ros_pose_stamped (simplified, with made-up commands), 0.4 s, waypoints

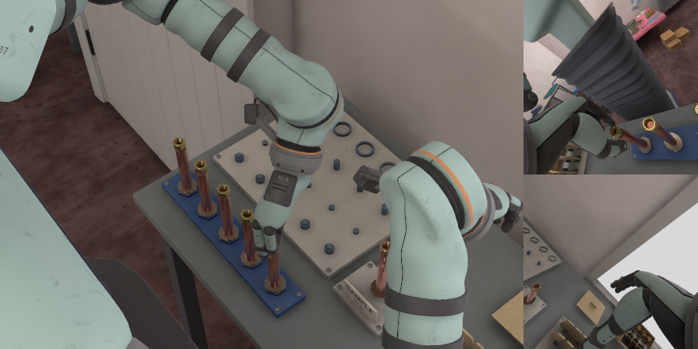R 449 -131 269, 0 0 -100, 100 0 0, 81, tips 13 -10 103, 18 89 104, 3 90 105. L 347 89 116, 0 1 -100, 86 51 0, 16, tips 13 -20 105, 13 -59 106, 5 -36 62. Base. Camera 2 -404 998, 35 52 -78, 80 -61 -4
right_pose: {position: {x: 0.4488, y: -0.1309, z: 0.2685}, orientation: {x: -0.707, y: -0.707, z: 0.002, w: 0.001}}
right_gripper: {position: 0.0806}
right_thumb: {thumb_x: 0.0126, thumb_y: -0.0103, thumb_z: 0.1033}
right_index: {index_x: 0.0178, index_y: 0.0890, index_z: 0.1043}
right_middle: {middle_x: 0.0034, middle_y: 0.0896, middle_z: 0.1053}
left_pose: {position: {x: 0.3474, y: 0.0886, z: 0.1162}, orientation: {x: -0.496, y: -0.868, z: -0.003, w: 0.000}}
left_gripper: {position: 0.0156}
left_thumb: {thumb_x: 0.0130, thumb_y: -0.0196, thumb_z: 0.1046}
left_index: {index_x: 0.0127, index_y: -0.0592, index_z: 0.1057}
left_middle: {middle_x: 0.0053, middle_y: -0.0364, middle_z: 0.0615}
base: {forward: 0.0000, left: 0.0000, turn_left: 0.000}

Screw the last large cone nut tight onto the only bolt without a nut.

right_pose: {position: {x: 0.4486, y: -0.1304, z: 0.2689}, orientation: {x: -0.707, y: -0.707, z: 0.001, w: 0.000}}
left_pose: {position: {x: 0.3471, y: 0.0899, z: 0.1167}, orientation: {x: -0.108, y: -0.994, z: -0.006, w: -0.001}}
left_gripper: {position: 0.0157}
left_thumb: {thumb_x: 0.0129, thumb_y: -0.0199, thumb_z: 0.1045}
left_index: {index_x: 0.0126, index_y: -0.0588, index_z: 0.1057}
left_middle: {middle_x: 0.0052, middle_y: -0.0366, middle_z: 0.0621}
